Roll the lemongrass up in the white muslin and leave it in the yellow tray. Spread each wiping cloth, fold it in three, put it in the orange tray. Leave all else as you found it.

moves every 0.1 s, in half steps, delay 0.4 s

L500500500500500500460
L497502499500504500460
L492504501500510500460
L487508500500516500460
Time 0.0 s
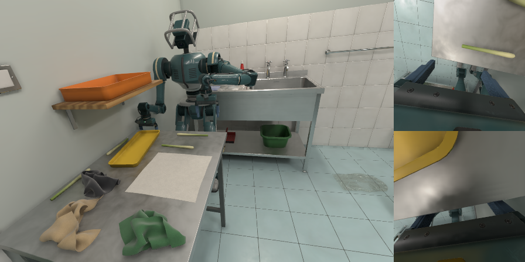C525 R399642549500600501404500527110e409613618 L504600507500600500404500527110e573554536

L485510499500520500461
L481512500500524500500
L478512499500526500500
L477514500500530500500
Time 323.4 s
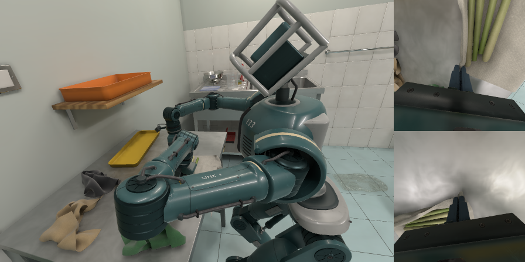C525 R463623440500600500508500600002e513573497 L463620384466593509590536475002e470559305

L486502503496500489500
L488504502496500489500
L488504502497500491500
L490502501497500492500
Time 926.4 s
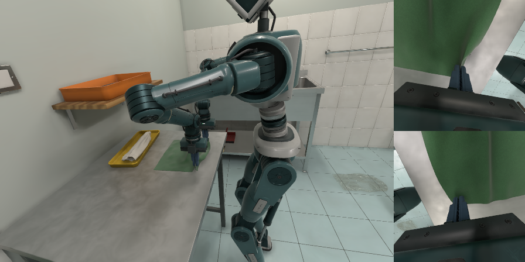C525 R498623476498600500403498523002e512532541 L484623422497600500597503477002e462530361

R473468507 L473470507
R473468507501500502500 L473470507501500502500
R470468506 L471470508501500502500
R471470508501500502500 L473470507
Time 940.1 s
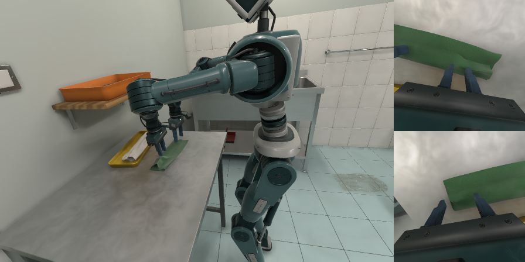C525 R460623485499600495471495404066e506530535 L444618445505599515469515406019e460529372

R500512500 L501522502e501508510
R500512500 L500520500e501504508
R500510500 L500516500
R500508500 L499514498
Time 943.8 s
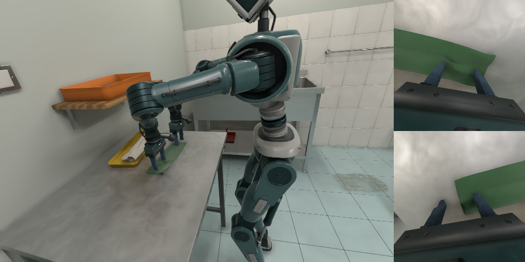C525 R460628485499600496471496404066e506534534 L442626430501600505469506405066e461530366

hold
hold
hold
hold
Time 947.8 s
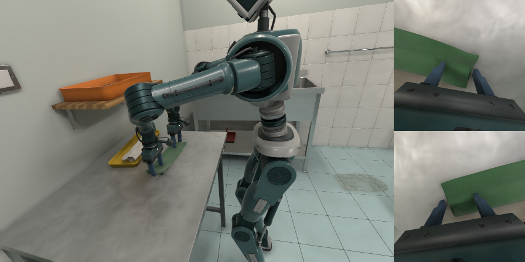C525 R458628478498600495471495404066e503535529 L440627422501600505474505404066e462530361

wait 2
R499506498498500501492 L501504502500500500492
R499506496 L499504504
R497506492 L501504508
R495504487498498501492 L501504508
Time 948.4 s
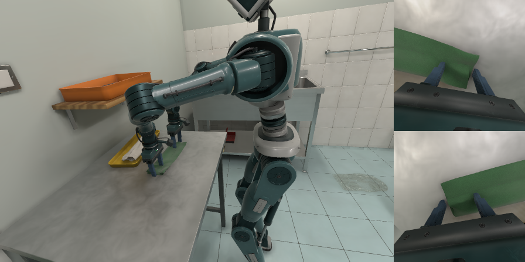C525 R458628478499600496471496404066e503535529 L440628422502600505474505404066e462530361

R495504485 L503504508
R498504488498500501492 L503504508
R499504490 L503504508500500500492
R499506492498500501492 L502504506500500500492
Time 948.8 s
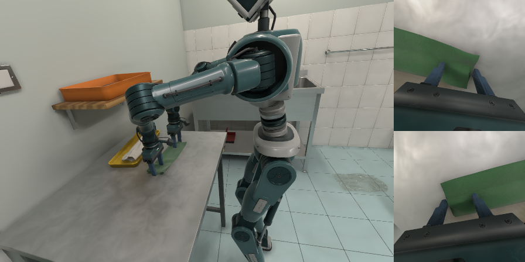C525 R458628478499600496471496404051e503535528 L440628423501600504474505404066e462530362

R499506490 L502506506500500500492
R497506492500500500492 L502506506500500500492
R497504492 L502504506500500500492
R498506494500500500492 L502506506498500501492
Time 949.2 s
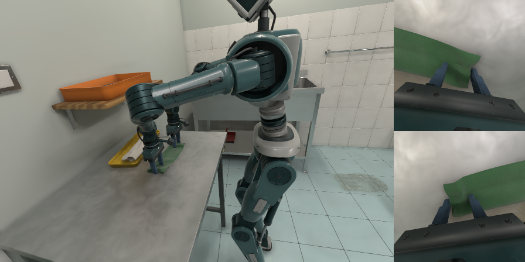C525 R457628476498600495471495404037e502536527 L441628425501600505474505404050e462531363

R500506494 L502506506497500499492
R501506496501500497492 L502506506499500498492
R500506494 L502506506500500500492
R498506494500500500493 L503506503498500501492
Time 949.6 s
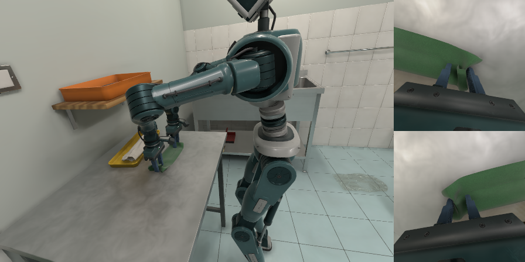C525 R457628474498600495471494404022e502536526 L441627426501600506474506404034e461531364

R499506492500500500500 L504506505498500501492
R500508494501500497496 L502506506499500498492
R500506494 L501506504499500498500
R499506498500500500497 L500508500498500501494
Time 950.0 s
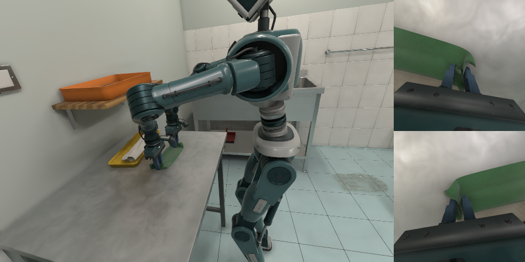C525 R456628473498600495471494404010e501536525 L442627428501600506474506404020e461531365

hold
L501506497500500500497
hold
hold
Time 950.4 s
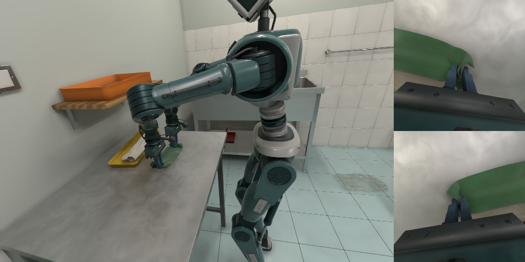C525 R456628472498600495471495404006e501536524 L442627429501600506474506404007e461531366

L499506496497500499500
L499506496497500499497
hold
hold
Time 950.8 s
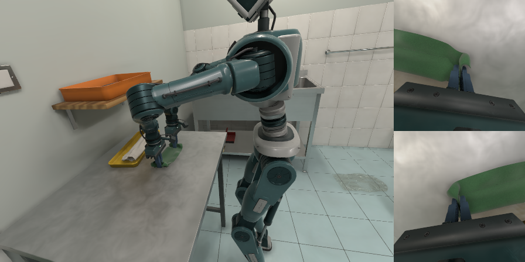C525 R456628472498600495471494404006e501536524 L442627429501600506474506404005e461531366

R501500504 L501500496
R501492504501502497500 L500494494498502501500
R501484504 L498486494498506501500
R503476503499502498500 L501478496
R504472505 L501474497500504500500
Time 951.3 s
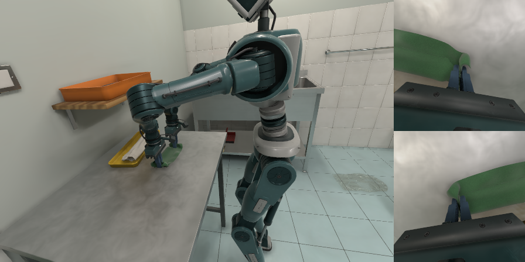C525 R456628472498600495471494404006e501536525 L442627429501600506474506404005e461531366

R503472503500502500500 L502472499500504500500
R504472501 L504472499
R505472502 L504472499
R505470502 L504474501
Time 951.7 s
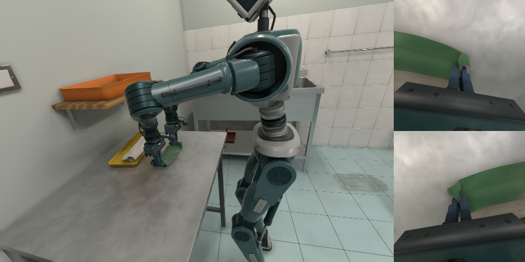C525 R456624473499600495470495405006e501534526 L442623428501600505471505405005e461529364

R507472502501500497500 L504474501
R505474502 L504474499
R504474501 L504476499
R504480501 L504482499
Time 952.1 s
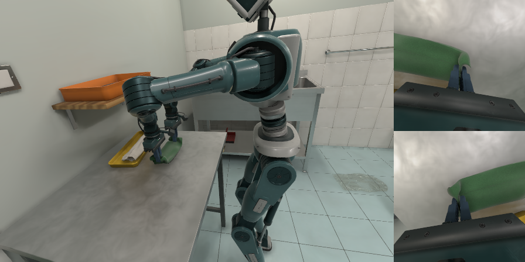C525 R457617473499600495469495405006e502530529 L443617428501600505469505405005e461525362

R503484501 L503486501
L500492500
hold
hold
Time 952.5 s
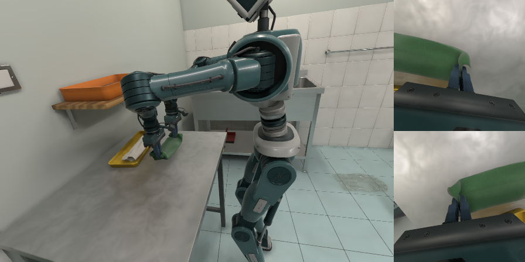C525 R458612473499600495469495405006e502527530 L444612428501600505470505405005e461523360

hold
R504488501501500502500 L503488501
R507476502 L508476504
R508466504501500502500e506472511 L510466505501502502500e504476499
R508464504501500504500 L510464505
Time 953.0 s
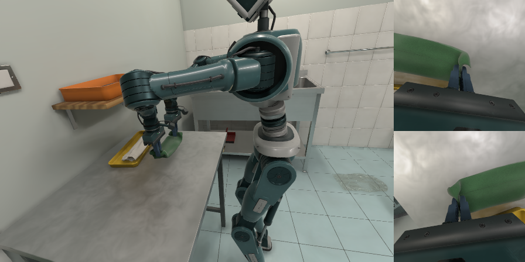C525 R458611473500600495469495405006e503527530 L444611428501600505470505405005e462522360

R509460501 L510462505501500502500
R511456501501498504500 L511458507
R511452502501498504500 L513452508501500504500
R512450504502500506500 L515450507502500506500
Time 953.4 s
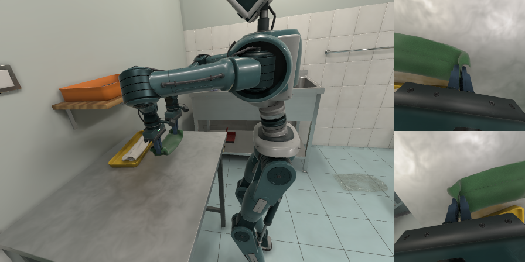C525 R460606474498600495469495405006e504522533 L445605429500600505469505405005e462518360

R512446504502500506500 L513446508502500506500
R515442506503498508500 L515442507503500508500e508462491
R515438507503498509500e520458516 L515438507503500509500
R515434507503500509500e522454516 L517434507503498509500
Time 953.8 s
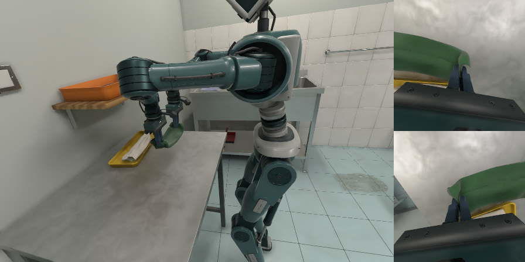C525 R462596474495600496470495405006e506516536 L448596430498600506469505405005e463513358

R517432507503500509500 L518432509503498509500
R518430509503498509500 L518430509503500509500
R518428509504498511500 L520428508503500509500
R518426509504500511500 L520426508504500511500
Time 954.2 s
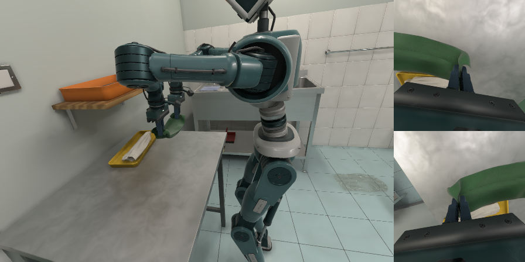C525 R465583476488599498471495404006e511508540 L451583432491599508469505405005e464505356

R513428508505500509500 L515428507504500511500e515460499
R508428510505498509500 L510428509504498511500e515458499
R498430511504498511500 L498428513504498511500e513464502
R488428515505500513500 L488428515504500511500e514468504
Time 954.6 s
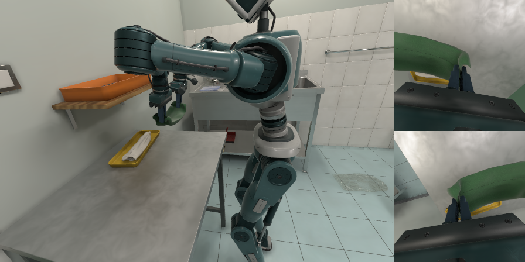C525 R468568478480598500472494404006e516500543 L455568434484598510470505405005e467498354

R482426515504500511500 L482428515504500511500e513470506
R477426514504498511500 L479428513504500511500e513470506
R477426514505498513500 L480426515505500513500
R480432515504500511500 L480430515502500512500
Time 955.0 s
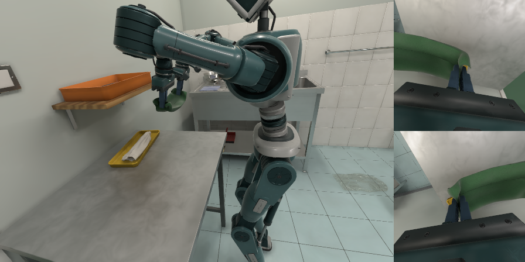C525 R469552480472596503473495404006e521493545 L456552436475596513470505405005e470490354

R488458508503500508500e512482498 L488456508503500508500
hold
R499500498
hold
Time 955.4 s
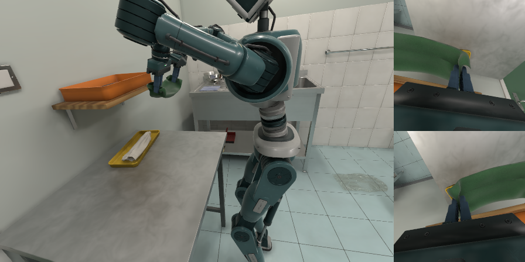C525 R464536483463593505474495404006e525488544 L452537439467593515470505405005e473484356

hold
hold
R492470507502498506500 L491470505502498506500
R483440512503498509500 L481440513501498510500
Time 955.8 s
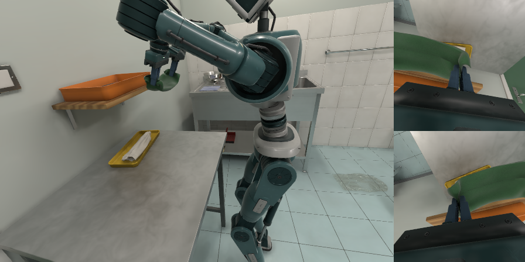C525 R463533484461592506474495404006e525486544 L451533440465592516470505405005e473483355

R480424515502500512500 L480424515502500512500e515468514
R478426516505500513500 L478428516505500513500e515470512
R468440517504498511500 L470438517504500511500e509480514
R457454517503498509500 L459452516503500509500e503488520
R444474521 L443472519e495498523
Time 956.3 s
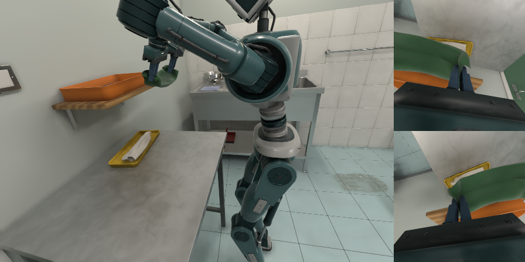C525 R461525485457590507475495403006e527484544 L448525441460590516470504405005e475479358

R434486523501500504500 L433486521501500504500
R427492523 L427494523
R426492523e471502476 L426494523501500504500
R427492523501500504500e473502476 L427494523
